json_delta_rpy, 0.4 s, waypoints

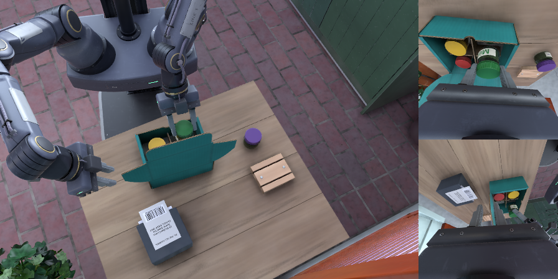R 596 -75 216, -3 47 -88, -100 -6 0, 25. L 453 131 121, 50 7 -86, -13 99 0, 51. Base. Camera 901 82 1073, -39 11 -92, 19 98 4

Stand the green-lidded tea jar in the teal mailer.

{"right": {"position": {"x": 0.1, "y": -0.1, "z": 0.0}}, "left": {"position": {"x": -0.7, "y": 0.5, "z": -54.5}, "rotation": {"roll": 0.0, "pitch": 0.0, "yaw": 0.1}, "grip": 0.38}, "base": {"forward": 0.0, "left": -0.1, "turn_left": 0.0}}
